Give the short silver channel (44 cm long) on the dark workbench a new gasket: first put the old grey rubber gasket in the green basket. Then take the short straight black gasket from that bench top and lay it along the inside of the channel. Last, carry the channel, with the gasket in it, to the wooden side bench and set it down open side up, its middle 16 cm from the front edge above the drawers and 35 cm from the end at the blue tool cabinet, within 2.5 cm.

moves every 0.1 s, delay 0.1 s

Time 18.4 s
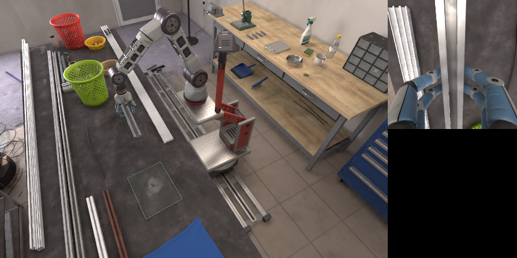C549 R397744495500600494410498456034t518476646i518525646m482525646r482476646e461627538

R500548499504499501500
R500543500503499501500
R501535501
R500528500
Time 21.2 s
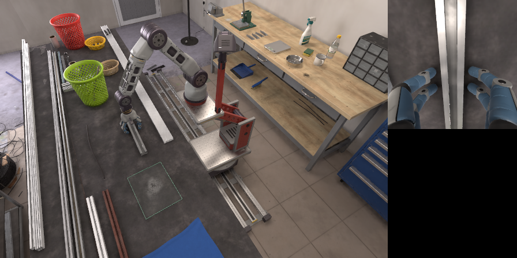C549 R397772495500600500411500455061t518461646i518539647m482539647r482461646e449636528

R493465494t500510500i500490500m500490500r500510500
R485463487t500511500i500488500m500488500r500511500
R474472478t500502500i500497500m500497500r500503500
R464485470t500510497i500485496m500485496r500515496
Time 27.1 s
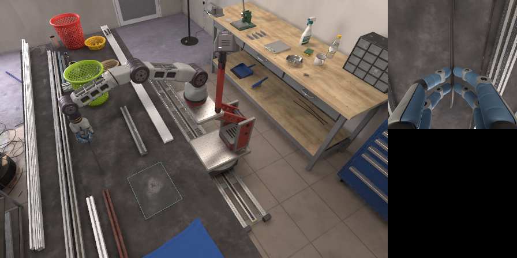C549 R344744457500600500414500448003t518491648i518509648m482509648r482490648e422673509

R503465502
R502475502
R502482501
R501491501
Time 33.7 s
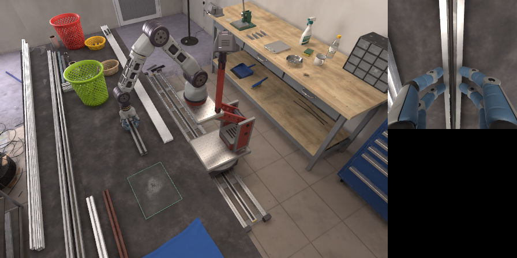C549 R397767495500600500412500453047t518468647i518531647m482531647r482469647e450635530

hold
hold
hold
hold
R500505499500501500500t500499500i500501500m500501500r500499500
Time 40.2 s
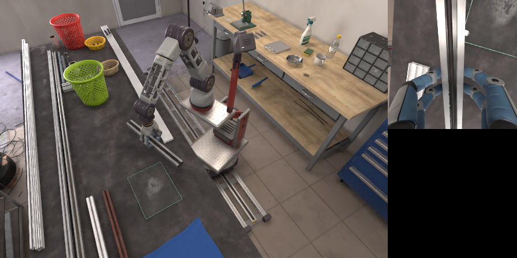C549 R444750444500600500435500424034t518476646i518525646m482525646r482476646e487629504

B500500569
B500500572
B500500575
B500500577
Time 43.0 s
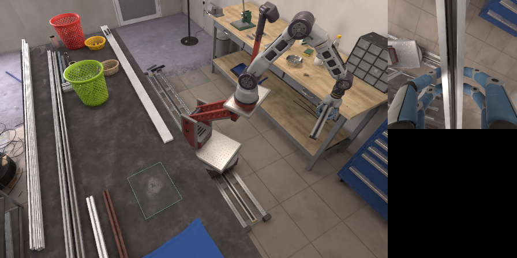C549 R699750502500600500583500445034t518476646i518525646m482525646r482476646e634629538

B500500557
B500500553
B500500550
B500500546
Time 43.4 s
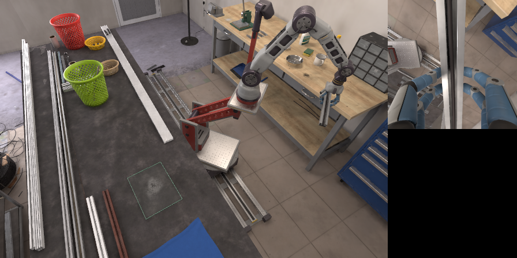C549 R711750529500600500591500459034t518476646i518525646m482525646r482476646e641629553

B500500541
B500500537
B500500533
B500500529
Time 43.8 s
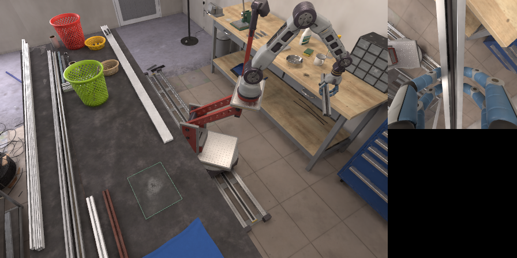C549 R717750550500600500596500471034t518476646i518525646m482525646r482476646e644629564

B500500524
B500500520
B500500515
B500500510
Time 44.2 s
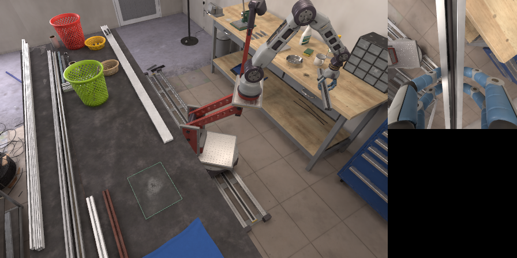C549 R719749562500600500597500478034t518476646i518525646m482525646r482476646e646629571

B500500506
hold
hold
hold
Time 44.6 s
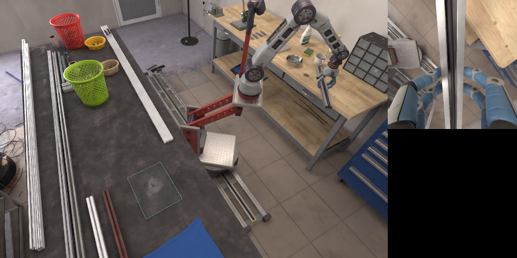C549 R720749564500600500598500479034t518476646i518525646m482525646r482476646e646629572

R507502510500496500500
R516504520500492500500
R525507530500489500500
R530508537500486500500
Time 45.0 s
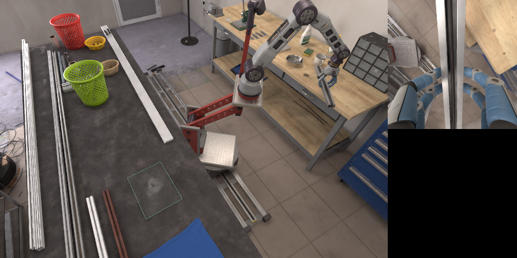C549 R726751572500600500599500489034t518476646i518525646m482525646r482476646e651632574

R533510541500485500500
R533510541500485500500
R533509542500484499500
R533509542501484499500
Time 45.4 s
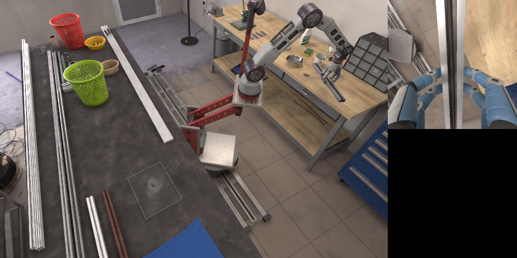C549 R741756589500600499599501513034t518476646i518525646m482525646r482476646e663640583

R533510541501484500500
R533511541500484500500
R532511541500483499500
R531511539501483499500
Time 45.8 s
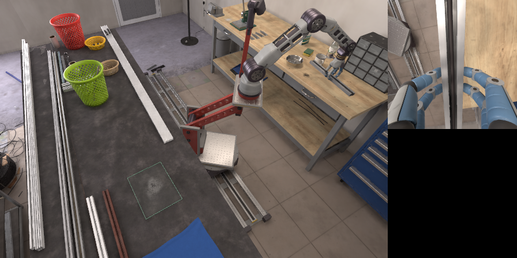C549 R754760605499600499594501533034t518476646i518525646m482525646r482476646e672649589

R531514539501489499500
R532516539
R531519539
R528520535500500500500
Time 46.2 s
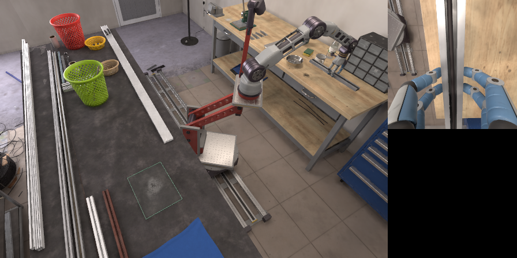C549 R770767623500600500589500546034t518476646i518525646m482525646r482476646e685669601

R522516528
R516511520
R508505510
R503502503
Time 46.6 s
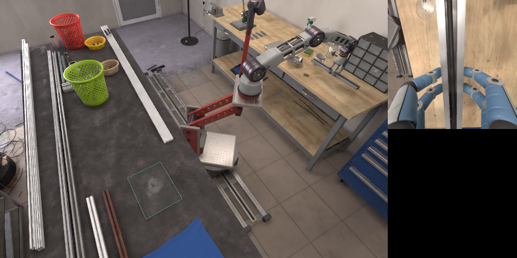C549 R777773632499600500589501546034t518476646i518525646m482525646r482476646e691683606

hold
hold
hold
hold
R500500500
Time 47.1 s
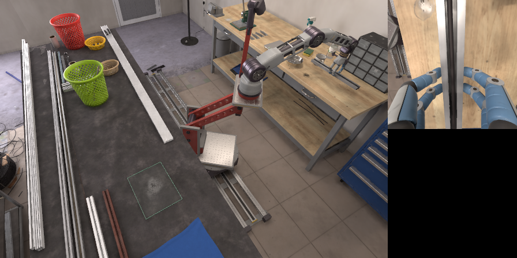C549 R777773632500600500589500546034t518476646i518525646m482525646r482476646e691683606

R500500501
hold
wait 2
R500509500
R500520500
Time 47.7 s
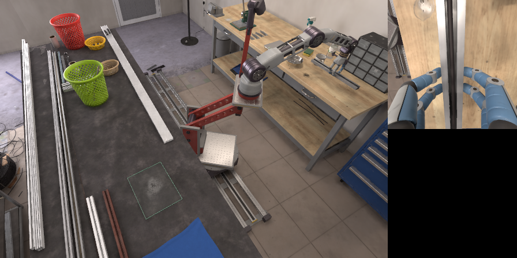C549 R777773633500600500589500546034t518476646i518525646m482525646r482476646e691683606

R500530500
R500533500
R500533500
R500528500
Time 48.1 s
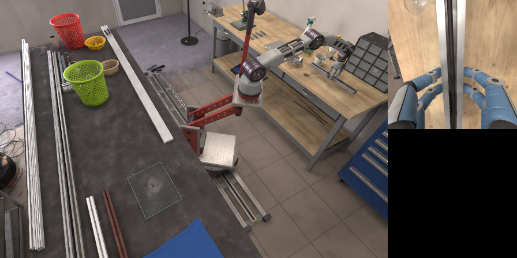C549 R777786633500600500589500546034t518476646i518525646m482525646r482476646e694691607

R500521500
R500515500
R500511500
R499510500
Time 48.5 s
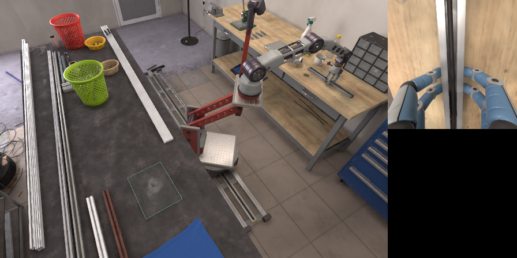C549 R777795633500600500589500546034t518476646i518525646m482525646r482476646e695695608

hold
R500502500
hold
hold
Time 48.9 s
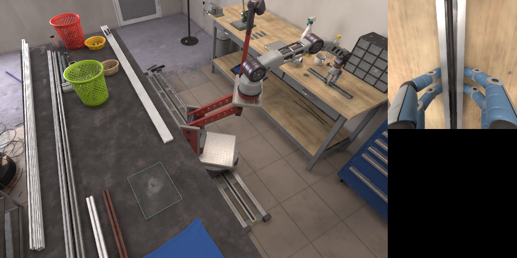C549 R777797633500600500589500546033t518476646i518525646m482525646r482476646e695696608

Rt500513496i500482495m500481494r500519494
Rt500501500i500499500m500499500r500501500
R500503500t500499500i500501500m500501500r500499500
hold
Rt500500499
Rt500499500i500501500m500501500r500500499
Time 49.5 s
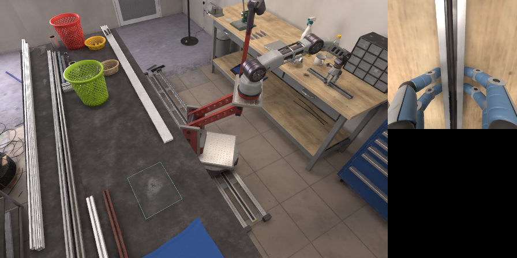C549 R777797633500600500589500546038t518474646i518528646m482527647r482473647e695696608

Rt500496500i500504500m500504500r500496500
Rt500490500i500509500m500509500r500490500
Rt500488500i500511500m500514500r500487500
Rt500492500i500508500m500514499r500489500
Rm500511499r500492500
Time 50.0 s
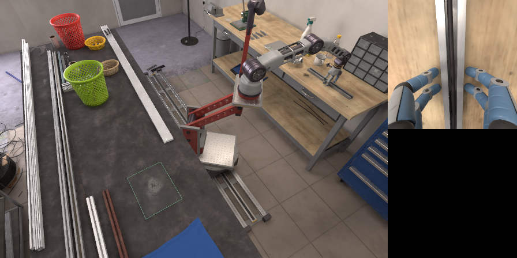C549 R777797633500600500589500546058t518463646i518537646m482537646r482464646e695696608

Rm500504500r500498500
R500493500m500498500
R500481500m500495501
R499467501r500501500
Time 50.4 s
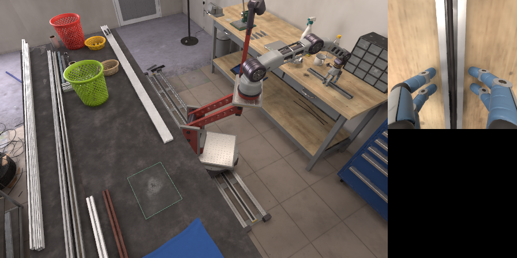C549 R777795633500600500589500546061t518461646i518539646m482542646r482460646e694694607

R498456502
R493452509
R485454518
R478460527
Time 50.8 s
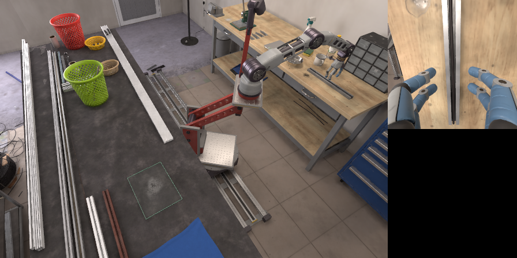C549 R775777635500600500589500546061t518461646i518539646m482539647r482460646e689681608

R473466532
R471472535
R471474535
R475478531
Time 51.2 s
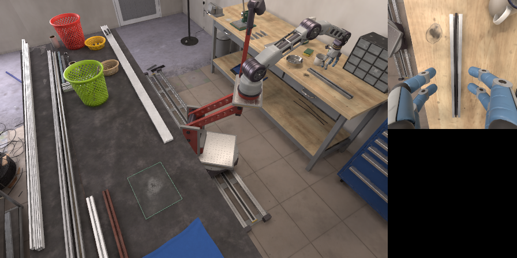C549 R764762650500600500589500546061t518461646i518539646m482539647r482460646e680670615

R481483523
R488490514
R495496506
hold
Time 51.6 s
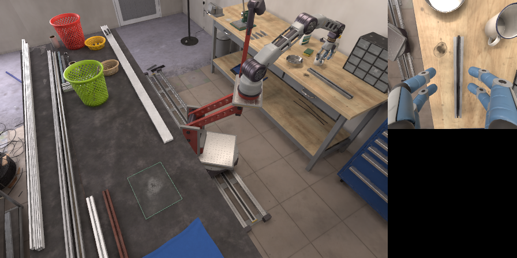C549 R757756658500600500589500546061t518461646i518539646m482539647r482460646e676666618

hold
hold
hold
hold
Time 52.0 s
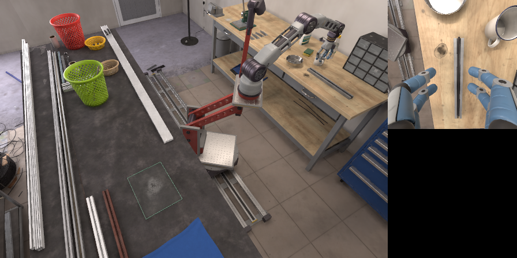C549 R757756658500600500589500546061t518461646i518539646m482539647r482460646e676666618

hold
hold
hold
hold
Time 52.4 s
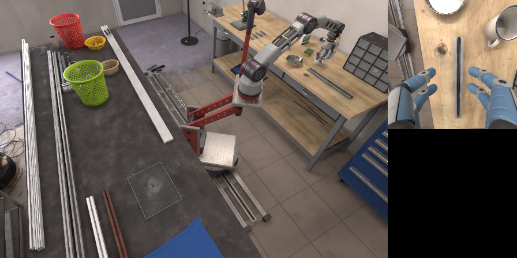C549 R757756658500600500589500546061t518461646i518539646m482539647r482460646e676666618

hold
hold
hold
hold
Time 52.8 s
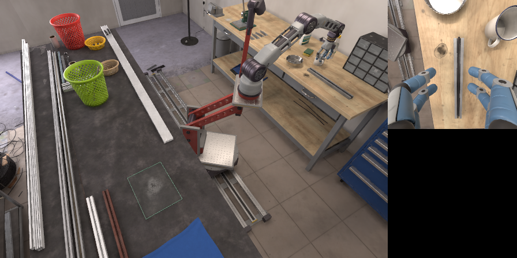C549 R757756658500600500589500546061t518461646i518539646m482539647r482460646e676666618

done
